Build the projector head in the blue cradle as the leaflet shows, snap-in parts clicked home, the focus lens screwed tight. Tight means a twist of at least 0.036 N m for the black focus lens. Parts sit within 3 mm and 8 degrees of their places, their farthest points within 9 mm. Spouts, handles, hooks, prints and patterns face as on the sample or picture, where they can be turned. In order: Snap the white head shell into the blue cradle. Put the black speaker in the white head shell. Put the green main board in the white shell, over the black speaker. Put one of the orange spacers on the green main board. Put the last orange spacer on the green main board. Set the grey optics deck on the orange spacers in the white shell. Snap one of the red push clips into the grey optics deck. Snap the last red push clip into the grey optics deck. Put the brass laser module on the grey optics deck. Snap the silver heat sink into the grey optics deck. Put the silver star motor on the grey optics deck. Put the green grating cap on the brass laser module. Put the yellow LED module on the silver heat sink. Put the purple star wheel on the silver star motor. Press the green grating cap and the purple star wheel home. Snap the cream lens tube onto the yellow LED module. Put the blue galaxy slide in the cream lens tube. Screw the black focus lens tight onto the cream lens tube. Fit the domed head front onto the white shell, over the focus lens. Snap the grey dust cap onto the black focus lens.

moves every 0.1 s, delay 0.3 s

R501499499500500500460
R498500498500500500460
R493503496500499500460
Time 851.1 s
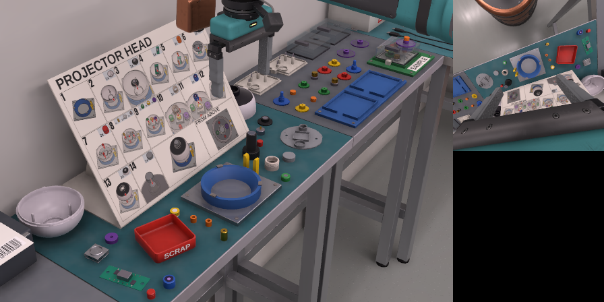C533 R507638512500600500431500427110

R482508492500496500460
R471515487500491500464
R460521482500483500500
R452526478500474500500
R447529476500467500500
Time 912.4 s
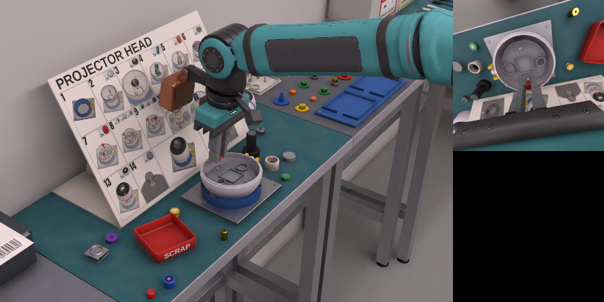C533 R496684522491599507440500420013

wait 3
R501499500
hold
hold
R501503500
R501507500
R501510500
R500511500
R501510500
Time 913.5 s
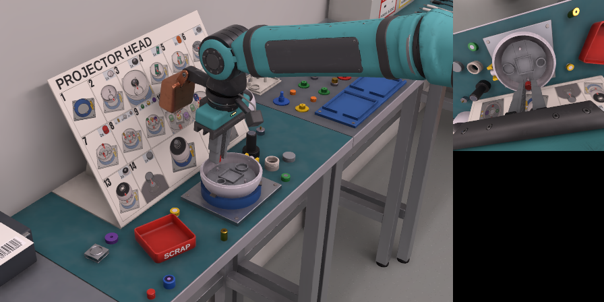C533 R496685522491599506440500420013

R501509500
R501505500
hold
hold
hold
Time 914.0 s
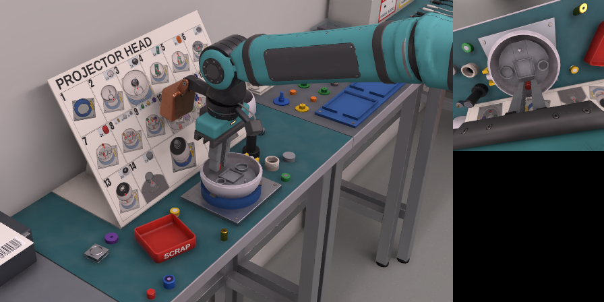C533 R496689522491599506440500420013

R501499500500500500510
R501499500500500500506
hold
hold
R501498499500500499500
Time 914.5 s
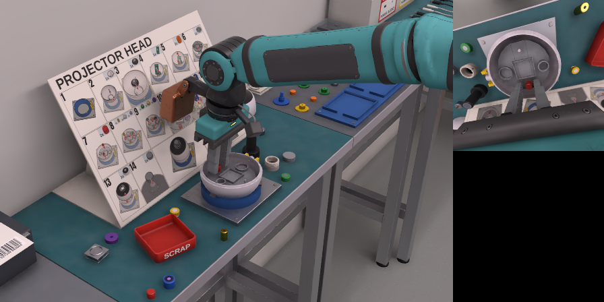C533 R496690522491599506440500420023

R503494497497500495500
R505490496494500492500
R504489497494500492500
R503492498496500495481
hold
R501499499
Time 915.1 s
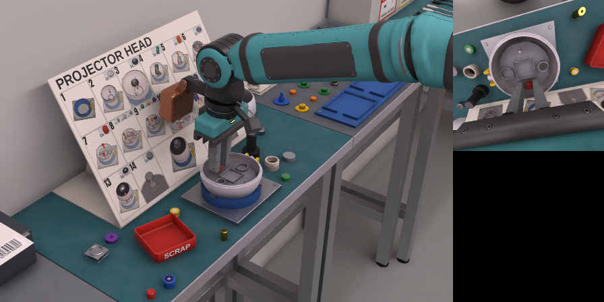C533 R497689522496600503440500420019

R501502499
R501505500
R501507499
R501510500
R501512499
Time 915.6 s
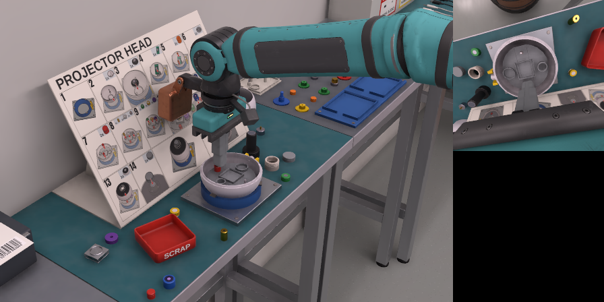C533 R497687521500600500440500420000

R501516500
R501516499
R501514499
R501508499
R501502499
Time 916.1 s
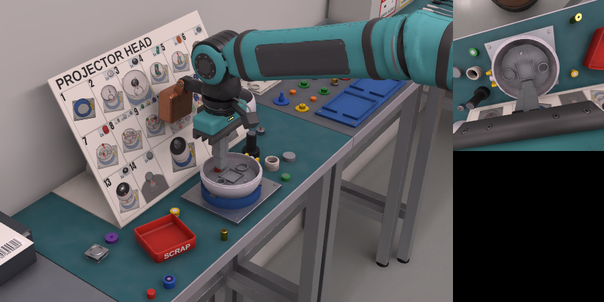C533 R497688521499600500440500420000

R501501499
hold
R501501499
hold
hold
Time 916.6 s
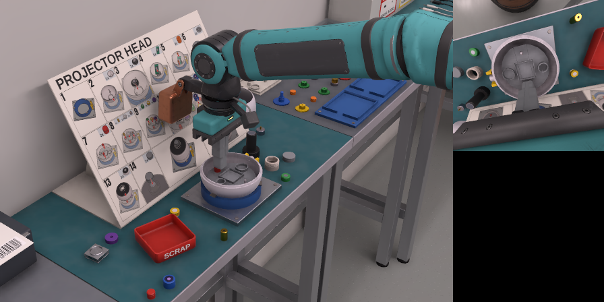C533 R497688521500600500440500420000

R501496499
R500491496
R497485488
R493483476500501500524
R487486461500502500500
R483492449500503501500
R480498442500503501500
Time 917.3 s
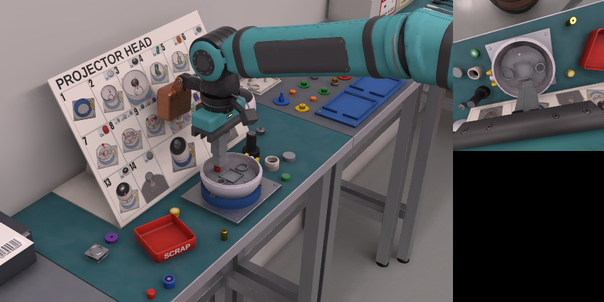C533 R497686519500600500440500420000

R479501439500503500500
R479502438500503500500
R479503438500503500500
R479503438500503501500
R479503438499504500500
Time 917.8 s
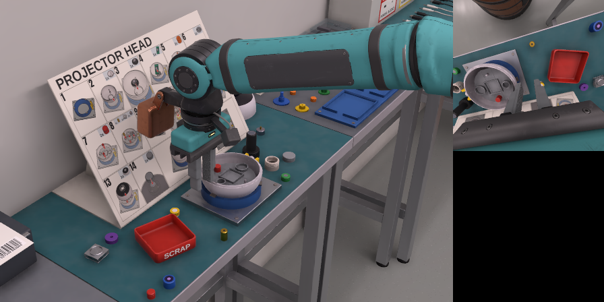C533 R488684497500600500437500422024

R479504438499504500500
R480505438499504500500
R480508441
R481512444499503501500
R484518453
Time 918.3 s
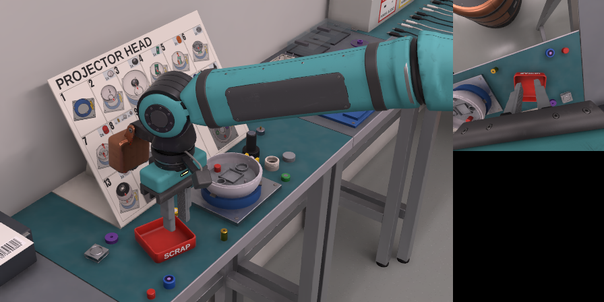C533 R478685470500600501433501426024

R488521463
R493520477500501500500
R497517488
R500511496
hold
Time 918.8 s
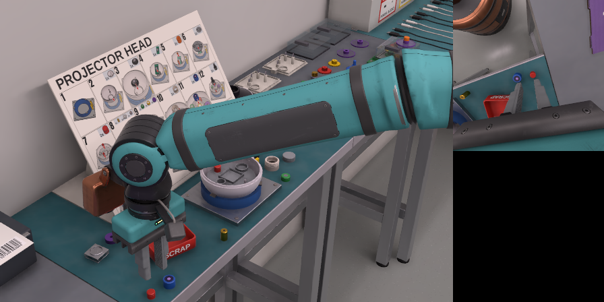C533 R470692449500600500431500428024

hold
hold
hold
hold
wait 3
R501503500
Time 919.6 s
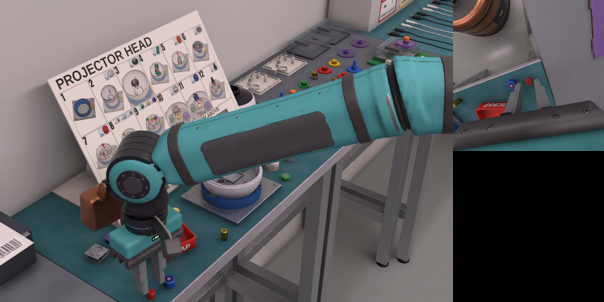C533 R470697447500600501430501428024

R501508500
R501512500
R501512500
R502508500
hold
R501500500
hold
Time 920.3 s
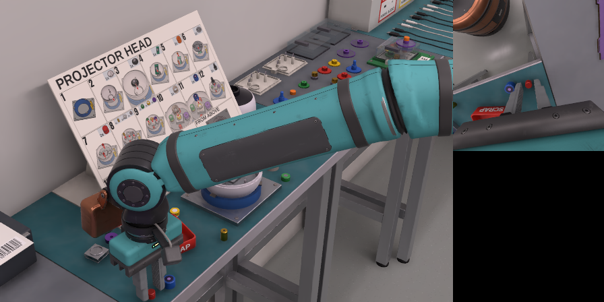C533 R470701447500600501430501428024

R501499500500500500476
hold
hold
hold
R501495501
R501489501
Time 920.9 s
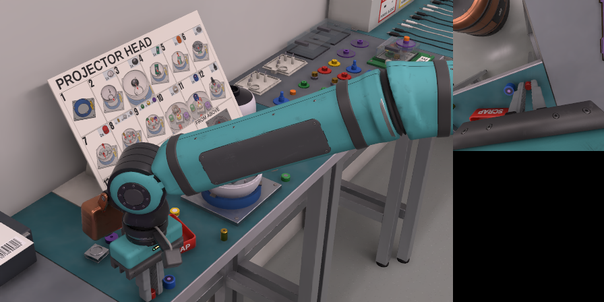C533 R470702447500600501430501428013

R502480503
R505471505
R509465512500499501500
R513464520500498501500
R519468530500498500500
R524474538500497500500
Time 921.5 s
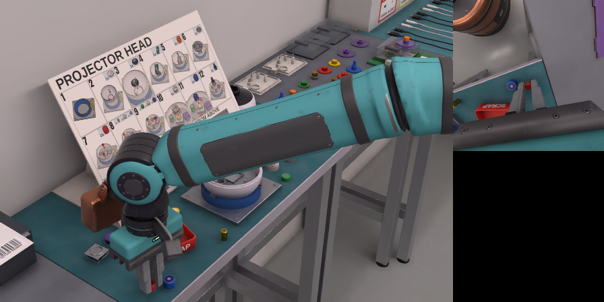C533 R470696448500600501430501428013

R529480546500497500500
R532486553500497500500
R535490557500497499500
R536493559500497499500
R536494559501496500500
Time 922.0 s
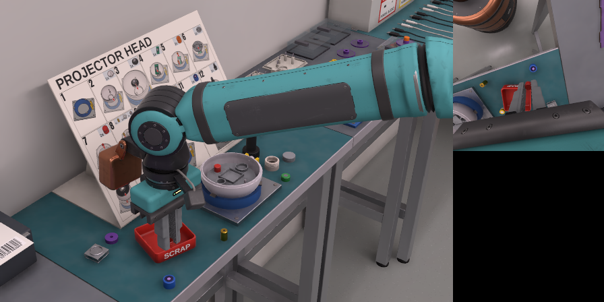C533 R478684461499600500433500426013

R536494559501496500500
R536495559501496500500
R536496559501497499500
R535499556501497499500
R532503551
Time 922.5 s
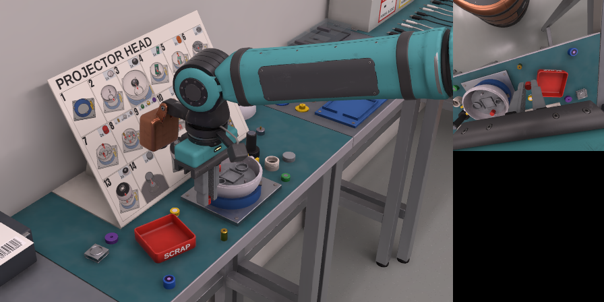C533 R494680486499600499437499423013

R524508540501498500500
R516512526
R508511513
hold
hold
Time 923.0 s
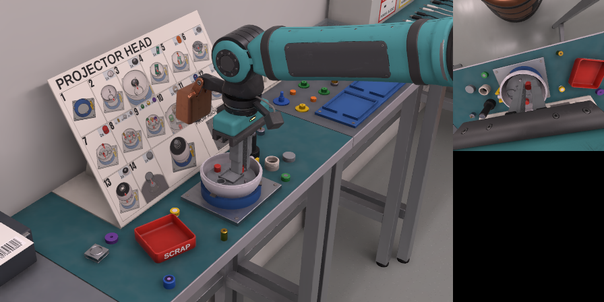C533 R508681509500600500440500420013

hold
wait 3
R500500499
hold
hold
R501499499
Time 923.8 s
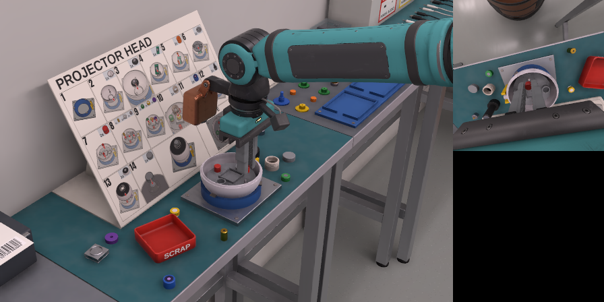C533 R510684512500600500440500420013

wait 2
R501503499
R501507499
R501511499
R500511499
R500510499
R500508500
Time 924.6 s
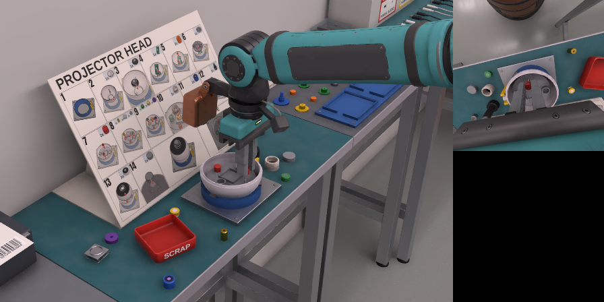C533 R510685512500600500440500420013

R501505500
hold
hold
R501499499
hold
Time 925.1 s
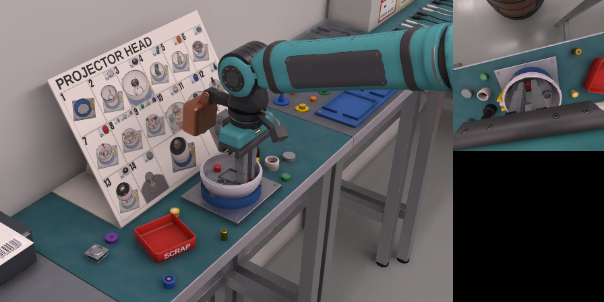C533 R510690512500600500440500420013

R501499499500500500510
R501499500500500500506
hold
hold
R500498499
R500494499
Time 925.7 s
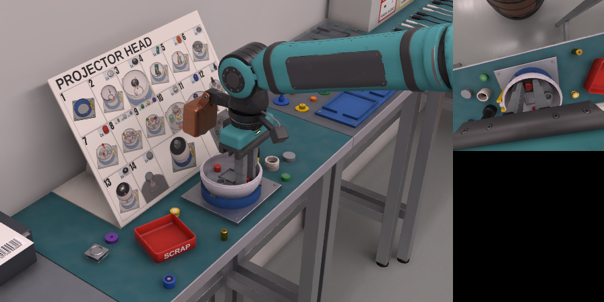C533 R510690512500600500440500420019

R501490499
R501489500
R501492500500500500481
hold
R500499499
R501502499
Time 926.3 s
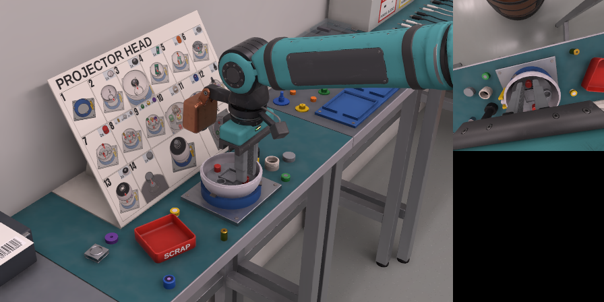C533 R510687512500600500440500420019

R501504499
R501507500
R501509500
R501513500
R501516500
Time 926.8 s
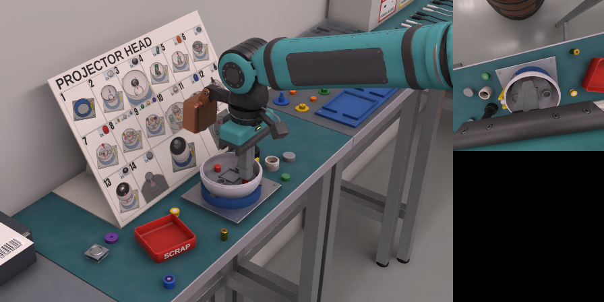C533 R510688512500600500440500420000

R501516500
R501515500
R501509500
R501502500
R501501500
hold
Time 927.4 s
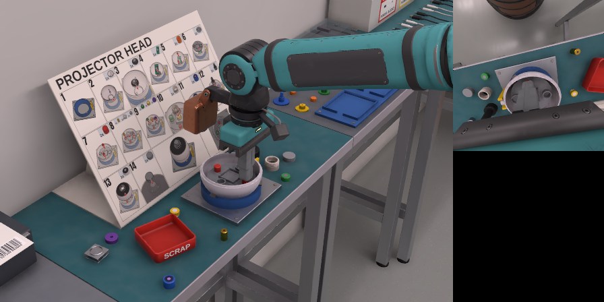C533 R510689512499600500440500420000

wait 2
R501496499
R500491497
R497485489500498500500
R494483478500495500523
R488487462500491500500
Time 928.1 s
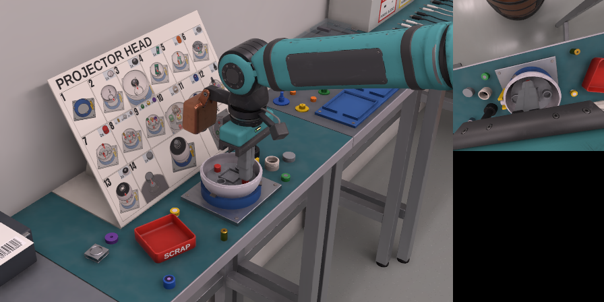C533 R510688512500600500440500420000

R485494451500488500500
R483503446500487500500
R484510448500487501500
R487518457500489501500
R490523468499491500500
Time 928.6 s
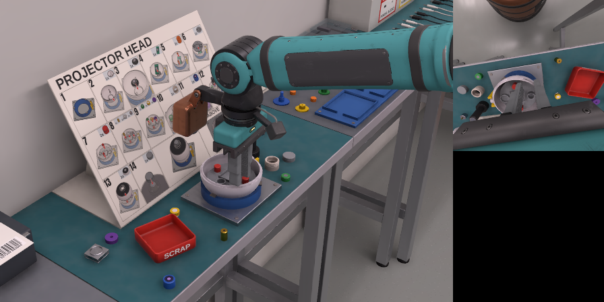C533 R506683501500600500448500415023

R494523481499494500500
R498519491
R500511497
hold
hold
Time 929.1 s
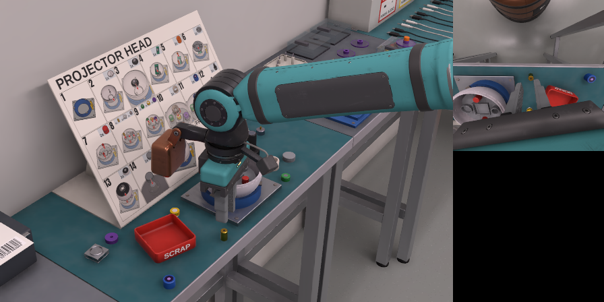C533 R500691484500600500462501408023

hold
R501504500
R501509500
R501514500
R501513500
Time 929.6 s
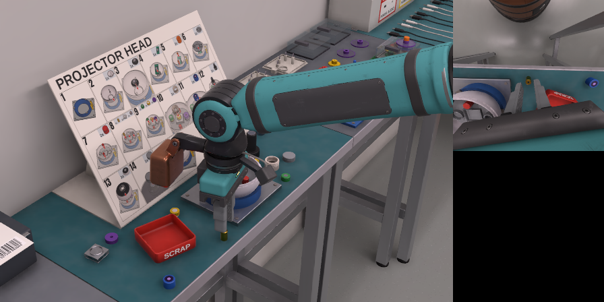C533 R500694483500600500463500407023

R501509500
hold
hold
R501499499500500500477
hold
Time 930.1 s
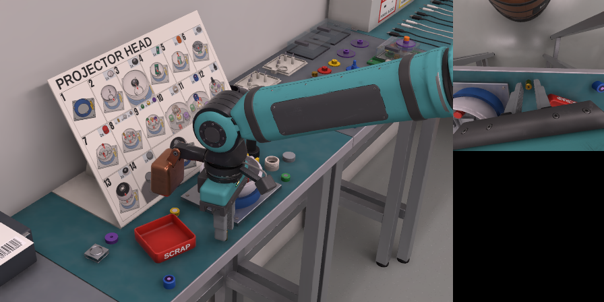C533 R500699483500600500463500407023

hold
hold
hold
R501494500
R501488501500498500500
R500479504500492500500
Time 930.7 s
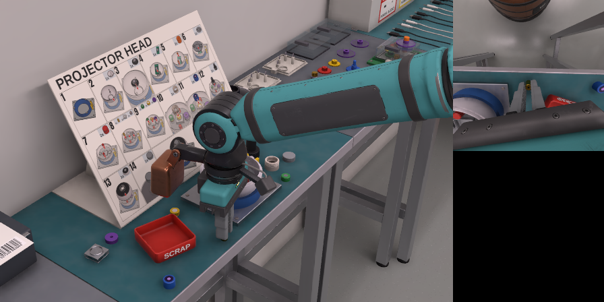C533 R500699483500600500463500407011

R500473507500484500500
R499469515500475500500
R499468522500467500500
R499470531500461500500
R498474536500458500500
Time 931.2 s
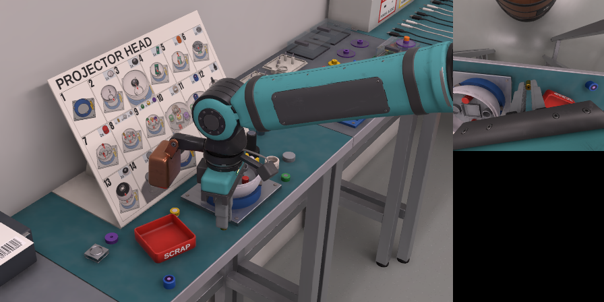C533 R499693485500600500474500403011

R498478540500458500500
R497482540500460500500
R498489537500465500500
R499495531501472500500
R499503522501482500500
